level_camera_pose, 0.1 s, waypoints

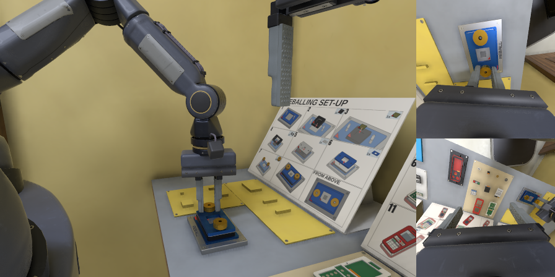R 113 0 191, 0 100 0, -67 0 75, 110. L -3 234 475, 0 100 1, -100 0 -8, 25. Base. Camera 1078, 0 18 98, 100 2 0
R528500298500600500433500575110 L499558369500600501400500492025 B500500500

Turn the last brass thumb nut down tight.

L499559369500600500423500564000
